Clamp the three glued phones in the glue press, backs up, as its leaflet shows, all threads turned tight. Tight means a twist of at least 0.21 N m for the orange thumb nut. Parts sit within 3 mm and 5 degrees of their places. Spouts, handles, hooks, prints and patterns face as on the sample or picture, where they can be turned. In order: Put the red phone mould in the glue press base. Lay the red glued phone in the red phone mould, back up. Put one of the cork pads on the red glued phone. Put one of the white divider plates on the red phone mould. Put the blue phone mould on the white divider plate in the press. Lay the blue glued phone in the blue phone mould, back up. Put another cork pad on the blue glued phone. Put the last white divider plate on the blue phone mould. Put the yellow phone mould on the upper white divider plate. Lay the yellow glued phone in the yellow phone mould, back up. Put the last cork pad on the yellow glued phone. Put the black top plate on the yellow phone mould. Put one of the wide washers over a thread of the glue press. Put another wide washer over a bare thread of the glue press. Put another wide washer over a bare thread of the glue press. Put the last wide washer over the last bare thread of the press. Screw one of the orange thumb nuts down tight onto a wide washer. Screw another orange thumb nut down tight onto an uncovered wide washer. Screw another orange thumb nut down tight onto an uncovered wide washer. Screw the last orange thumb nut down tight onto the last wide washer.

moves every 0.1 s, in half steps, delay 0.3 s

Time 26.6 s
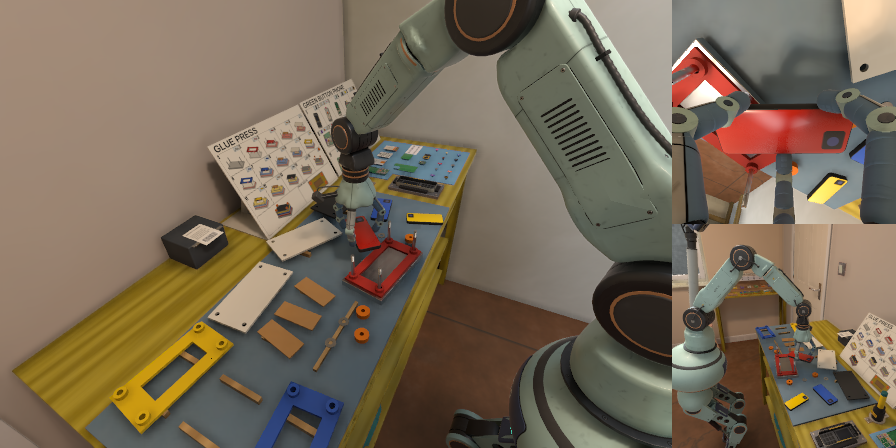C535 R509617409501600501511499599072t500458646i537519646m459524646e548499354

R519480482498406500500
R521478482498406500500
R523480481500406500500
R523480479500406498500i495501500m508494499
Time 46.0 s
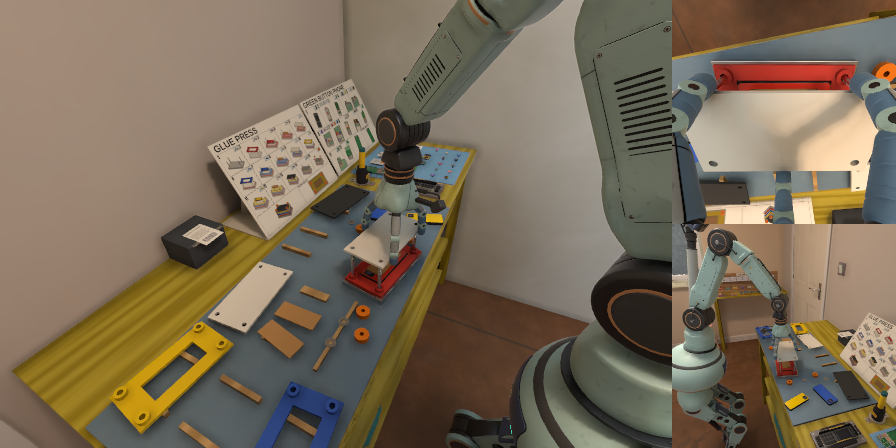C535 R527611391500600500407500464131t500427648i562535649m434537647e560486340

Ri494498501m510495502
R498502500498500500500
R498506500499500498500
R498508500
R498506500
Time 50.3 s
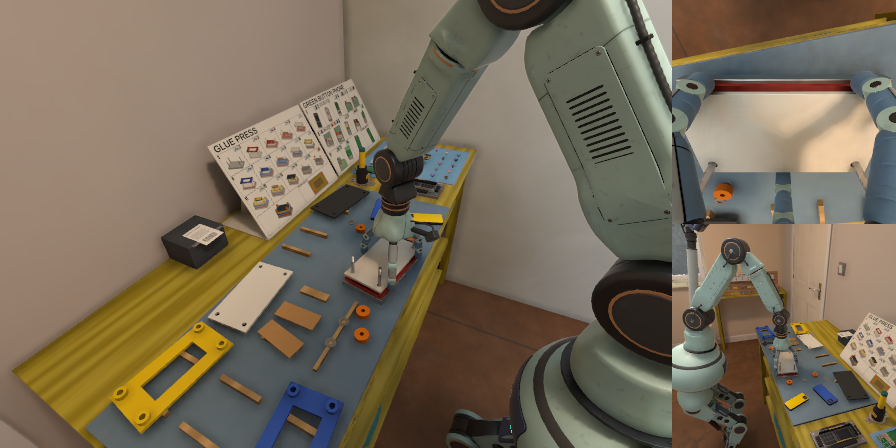C535 R527629391501600499407501464136t500425648i564536648m431538647e552494351

Ri502502499
hold
hold
R500476500m501500501
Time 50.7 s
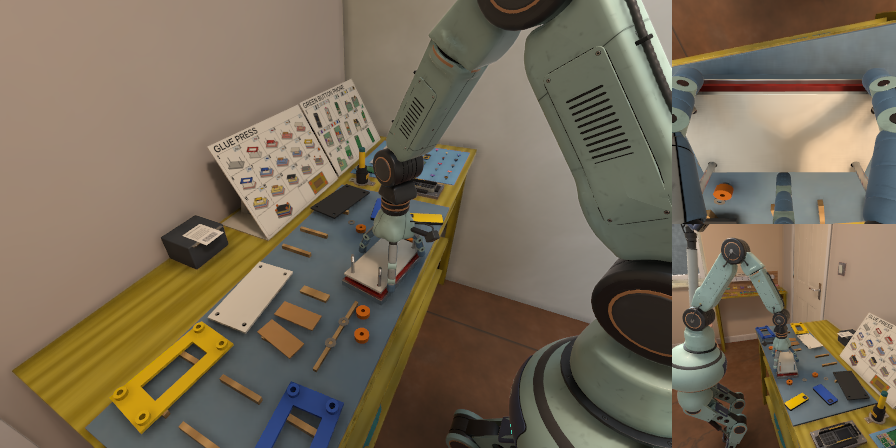C535 R527629391501600499407501464142t500417646i571541647m428541646e552494351

R499452498
R493430486500504500500
R484424472498512500500
R471436450498528500500
R459456431498546500500
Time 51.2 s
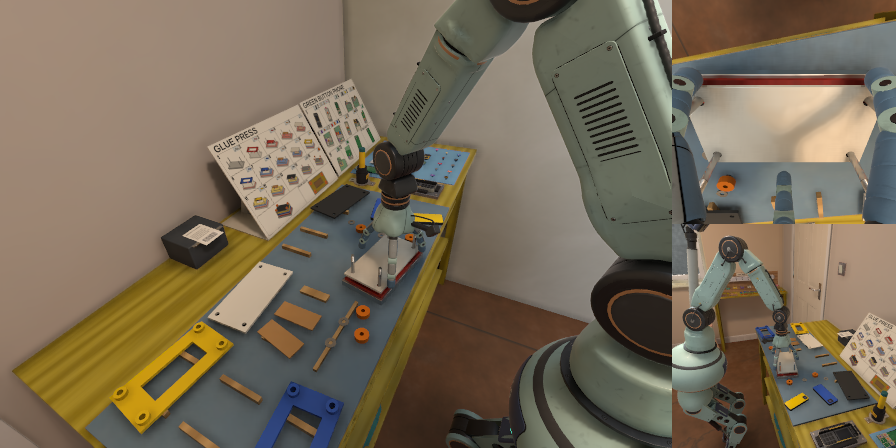C535 R527624391501600500407501464142t500417646i572541646m428542646e554492348

R449474418498562500500
R448490414498572500500
R447500412498580500500
R447504412498584501500
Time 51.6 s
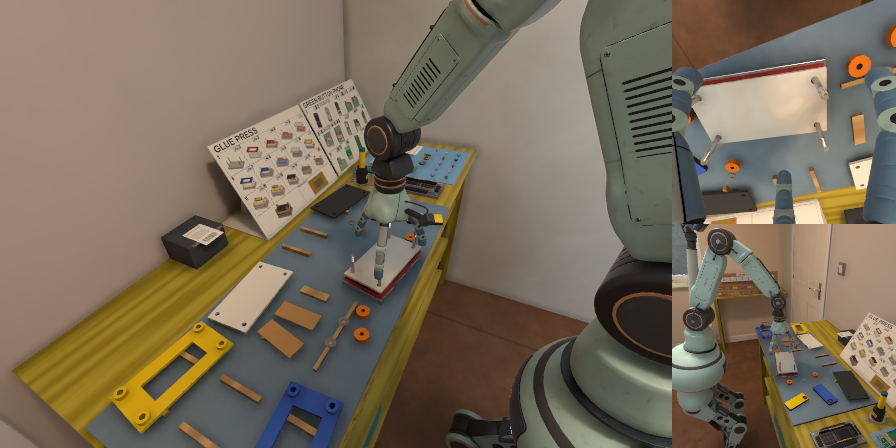C535 R521610381501600499401501484142t500417646i572541646m429541647e559485336

R449506412500588502500
R450506414498590500500
R452506417498590500500
R451506419498590501500
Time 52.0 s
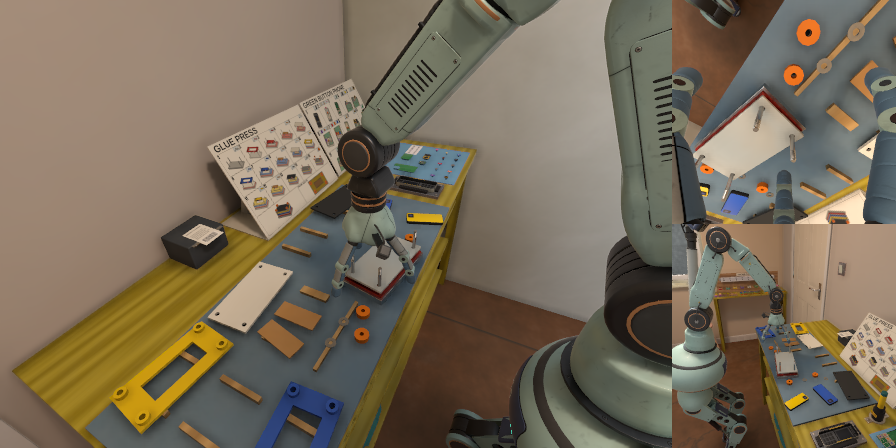C535 R509609362501600499409501541142t500417646i572541646m429541647e558484329

R451504419498592501500
R451504419498590500500
R450506416500590500500
R450506414500588500500
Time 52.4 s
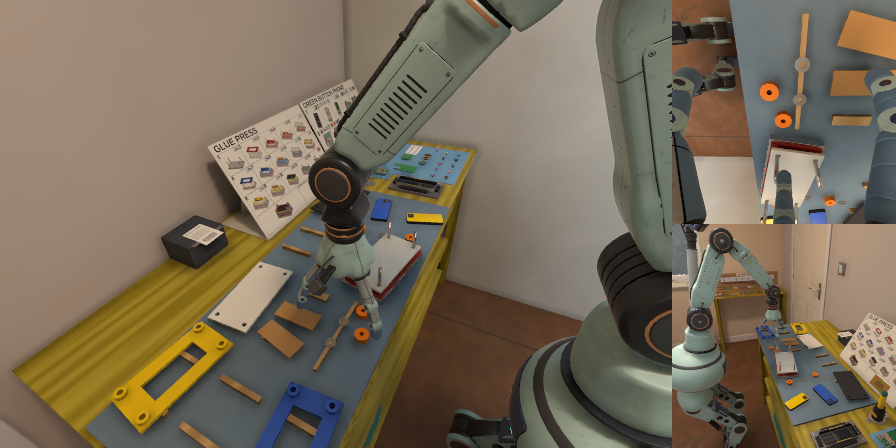C535 R499610344501600500455501589142t500417646i572541646m429541647e554484325

R450506414498584500500
R449506412498582500500
R450510414500572500500
R453514421500562500500
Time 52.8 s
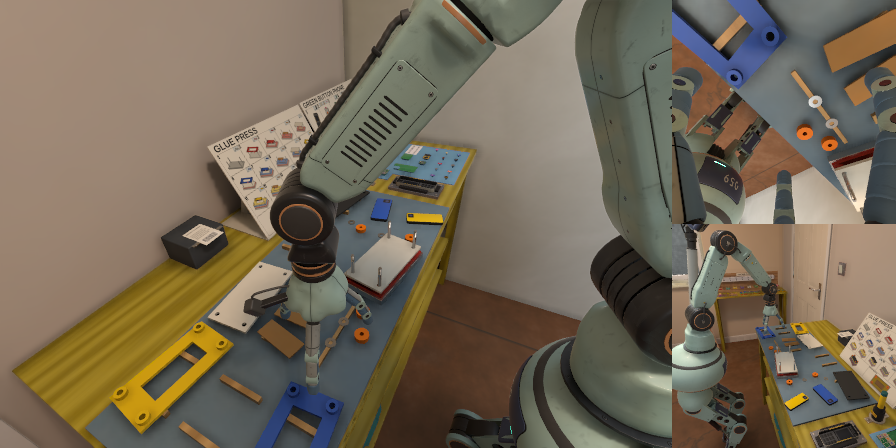C535 R488611327501600500520499598142t500417646i572541646m429541647e548486321

R461518431500548502500
R469520448500534502500
R480524464498520501500
R489526479
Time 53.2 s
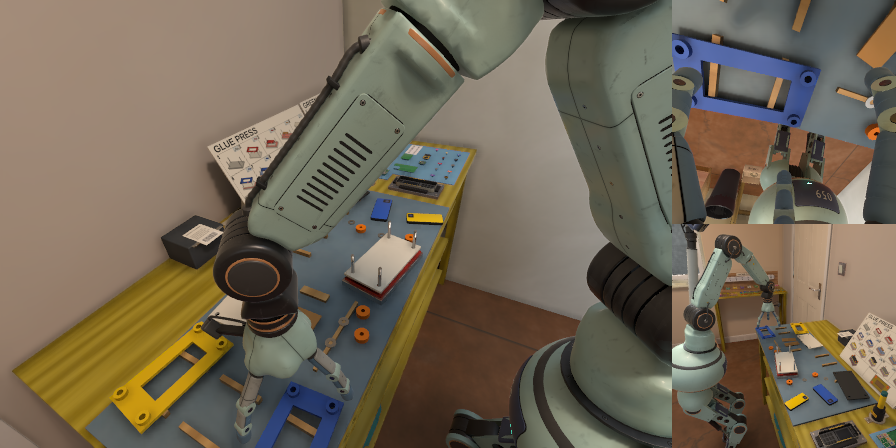C535 R477613308502600501568498573142t500417646i572541646m429541647e538491315

R494516492
R498504500500500500500
R500500500
hold
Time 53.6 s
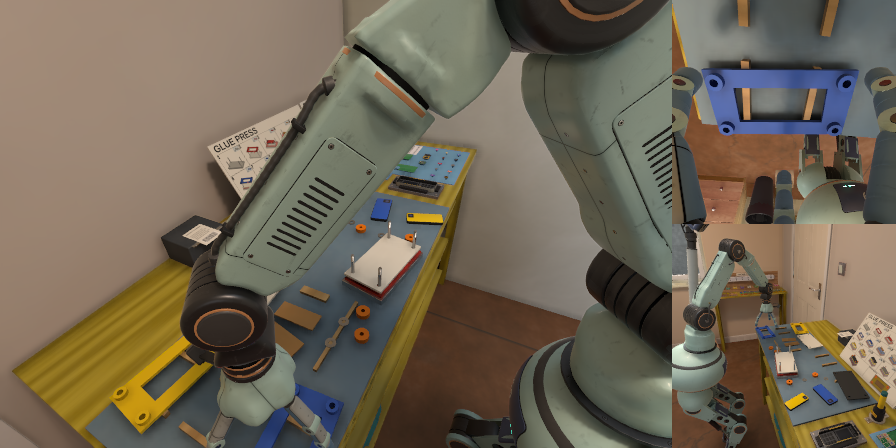C535 R472618300501600500580499561142t500417646i572541646m429541647e532495311

R500502500
R502514500
R502528500
R500538500
R498542500
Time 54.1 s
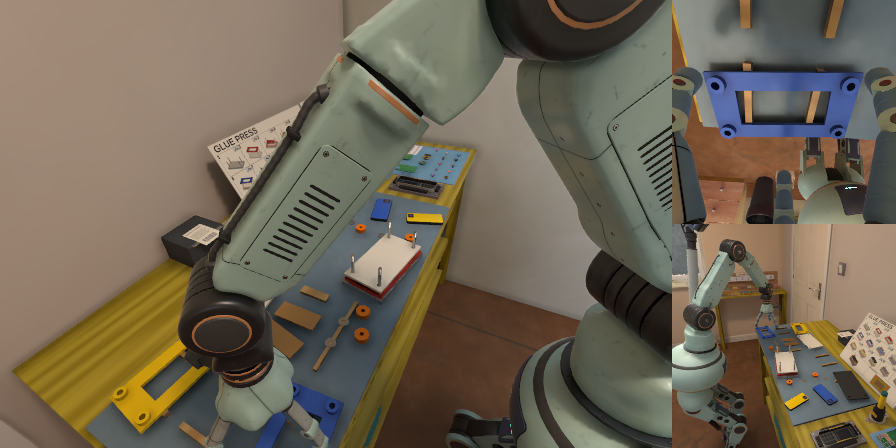C535 R471619299501600500580499561142t500417646i572541646m429541647e532496311

R500542498
R500538500
R500532500
R500524500
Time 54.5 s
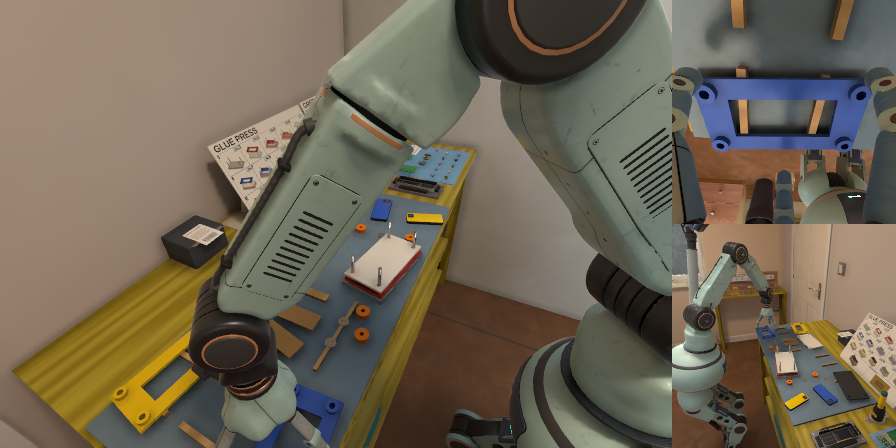C535 R472627299501600500580499561142t500417646i572541646m429541647e527499310

R500512500
hold
R500500500
hold
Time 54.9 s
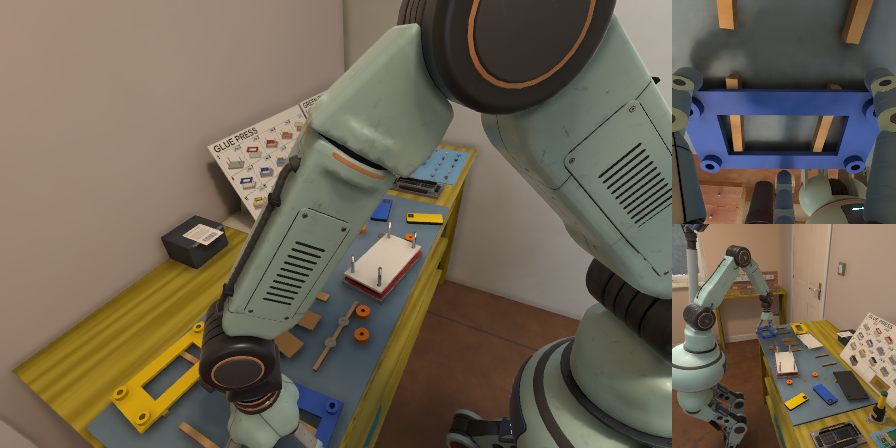C535 R472634299501600500579499561142t500417646i572541646m429541647e523503310

Rt500506501i494497500m506497500
Rt500514501i489494500m511494500
Ri490494500m510494500
Rt500501501i499499501m501499501
Rt500500502i495498503m506496504
Rt500502502i494498503m508495504
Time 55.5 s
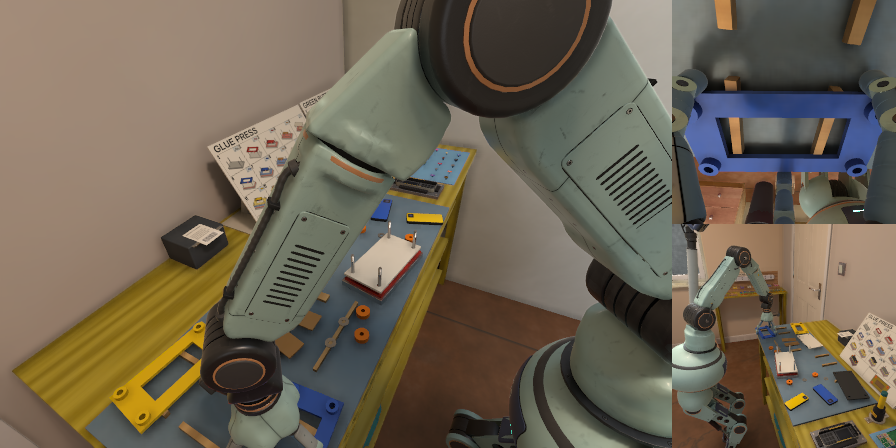C535 R472634299501600500580499561134t500426647i565537647m435538647e523503310

Rt500506501i492497502m510494503
Ri493498501
Rm510495502
Ri493499501
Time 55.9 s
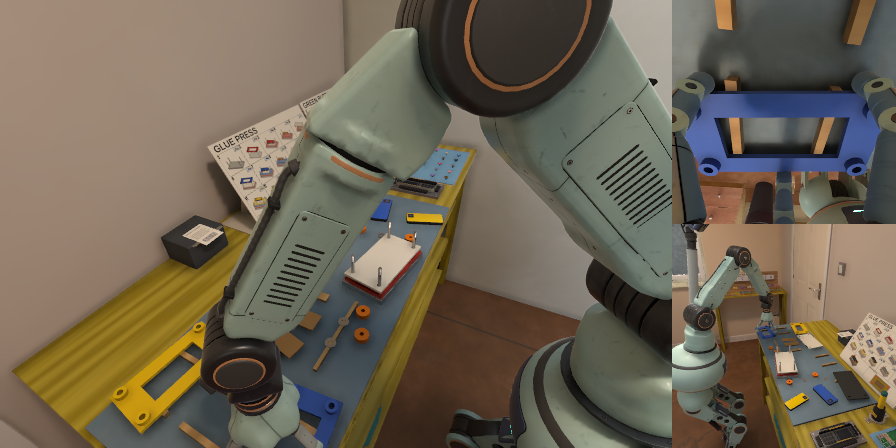C535 R472634299501600500579499561130t500428648i563535648m435538648e523503310

hold
R500498500
R500480500i493500501
R501458502
R508438516
R518426537500502500500
R531434563500504500500
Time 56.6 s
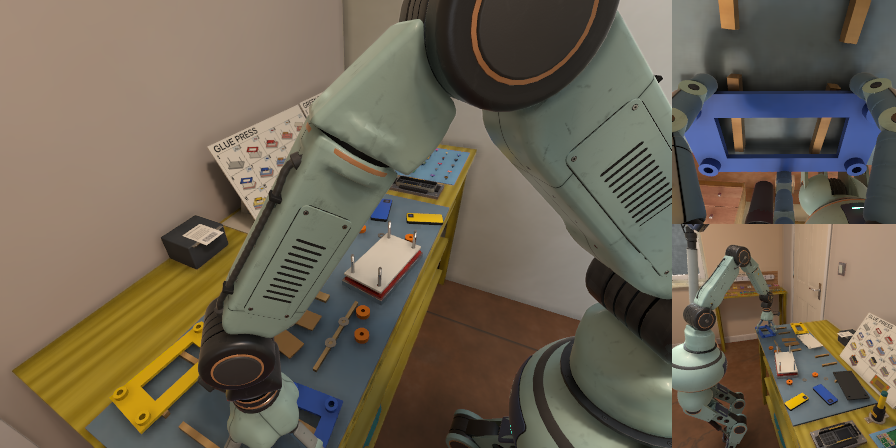C535 R471631299501600500580499561130t500428648i562535648m435538647e524502310

R541452581500504500500
R546470595500506498500i493500501
R547480599500508498500
R547486599502508500500
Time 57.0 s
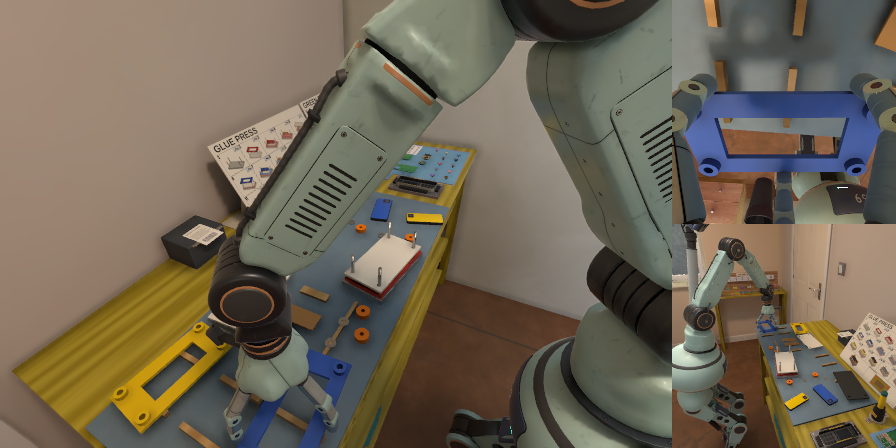C535 R477617309500600500581500559130t500428648i562535648m434538647e535494314

R547488599502510500500
R547490597502510499500t499503500i493500501
R547490599500510498500t499503500
R547488599500510498500t499503500
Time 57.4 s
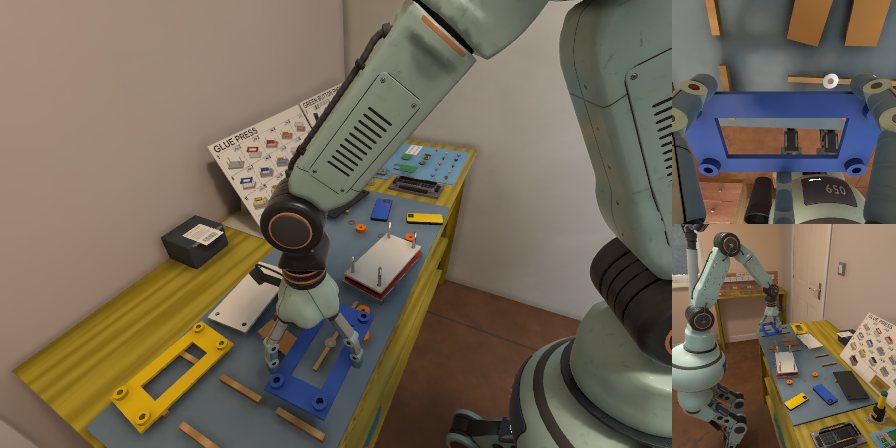C535 R487613331500600500584500554130t500428648i562536648m434538647e545488321

R547488599502510500500t499503501i493501502
R549490600502508500500t499503501
R547490597502508499500t499503501
R545488599502508499500t499502501i493500501
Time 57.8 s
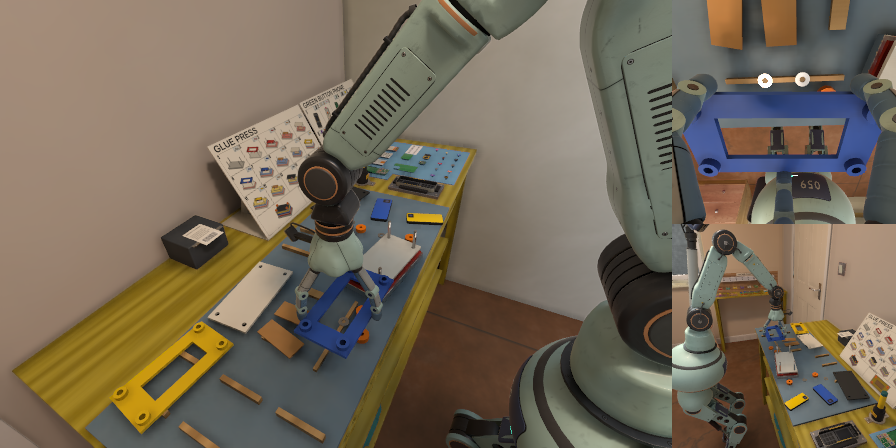C535 R499610355500600499588500547130t500428647i562536648m434538647e553485328

R547488599502508499500t500504500i494496501m510494502
R547492597502508499500
R546498595502508500500t500504501
R538504583500506500500i493499501
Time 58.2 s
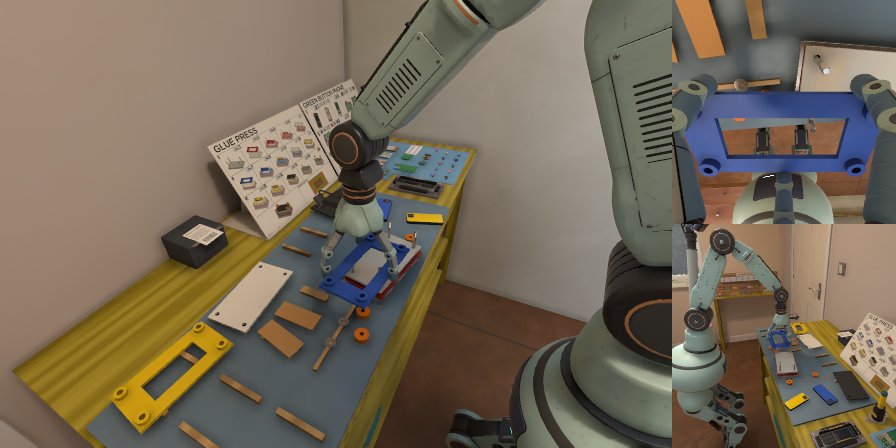C535 R508608373500600499591500542130t500428648i562536648m434538647e556485333

R531510569
R522520546502502499500m509495503
R513524526
R506514512
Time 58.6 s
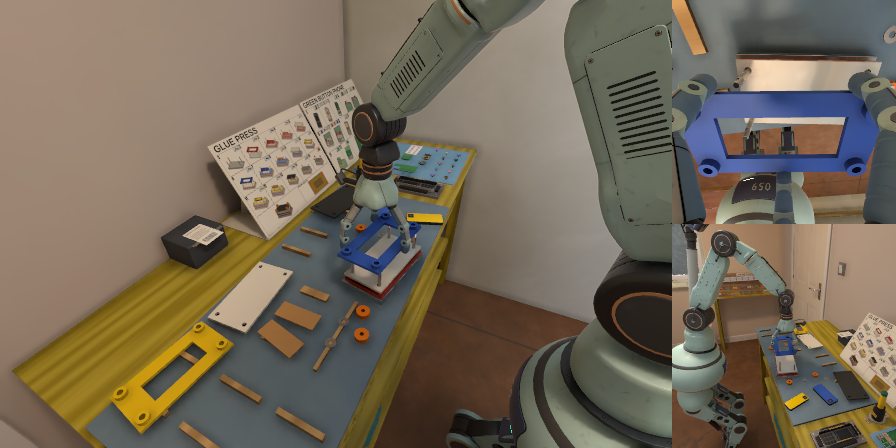C535 R518609394500600499593501537129t500428648i562534648m434538647e556488342

Rm510494503
R500500500i493500501
hold
hold
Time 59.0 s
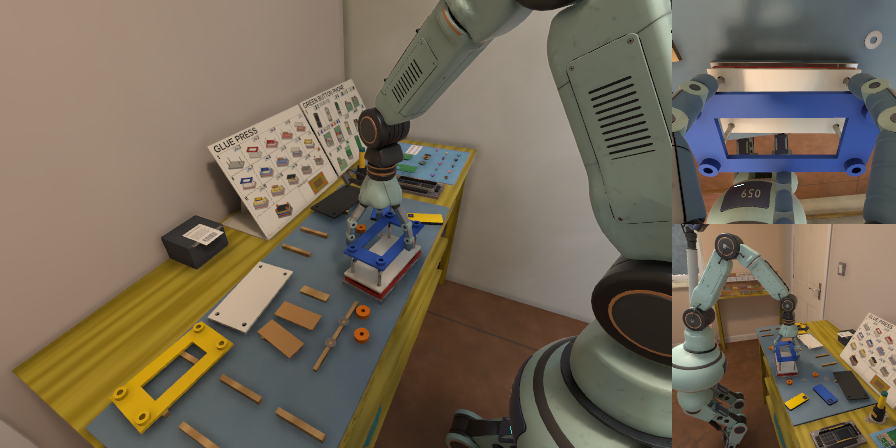C535 R520612397500600500593500537129t500428648i562534648m434538647e555490345

R500504502
R501506502498502500500
R501508502i494500501
R500508502
R500508500
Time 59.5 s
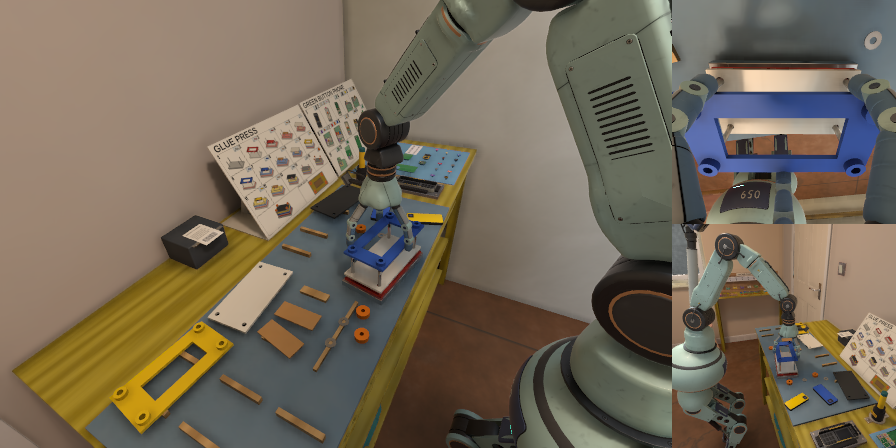C535 R520613398500600500593500536129t500428648i561535648m434537647e555490346

R500508500
R500510500
R500512500
R500510500
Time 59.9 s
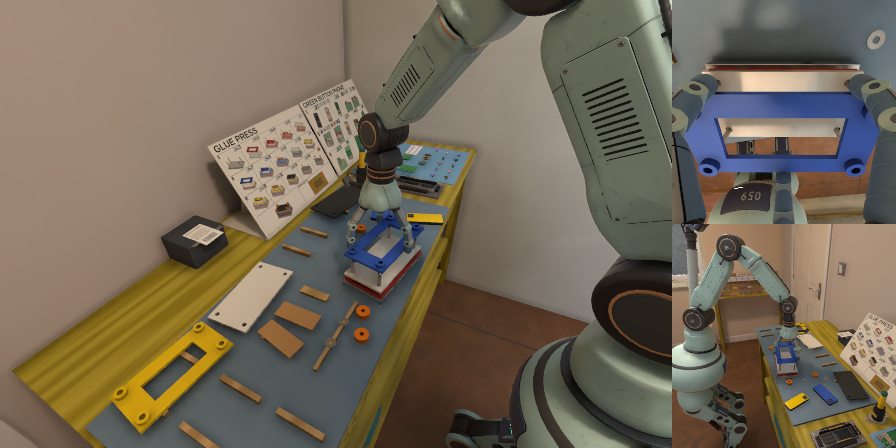C535 R520615398500600499593500536129t500428648i561535648m434537647e554491347

R500510500
R500510500
R500510500i493501501
R500510500
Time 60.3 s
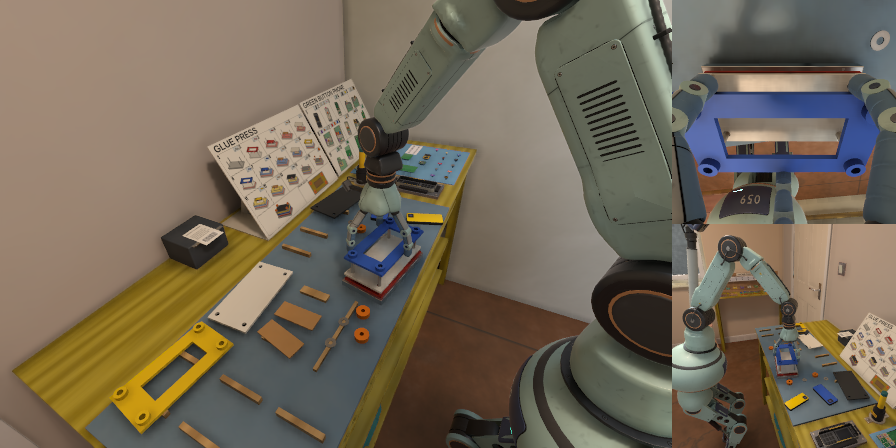C535 R520617398500600499593500536129t500428648i561535648m434537647e553492348

R500512500i495497501
R500512500
R500510500
R500510500i494499501m510495502
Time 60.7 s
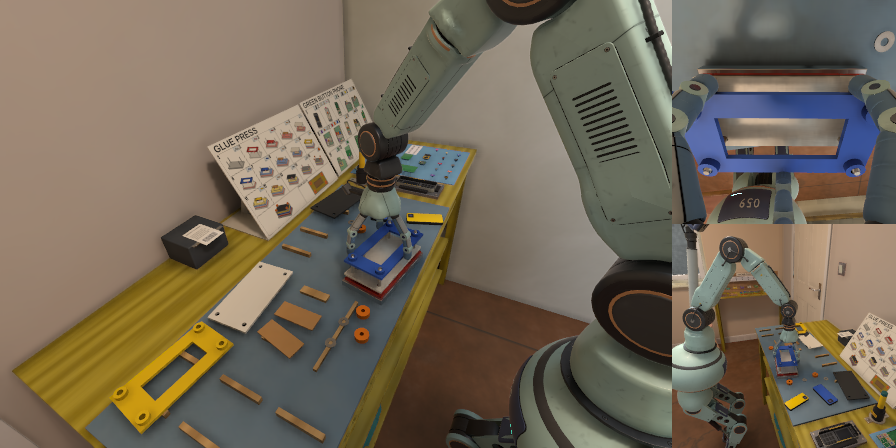C535 R520619398500600499593500536129t500429648i561535648m433538647e553493349

R500510500
R500510500m509495502
R500510498
R500510498m509494503
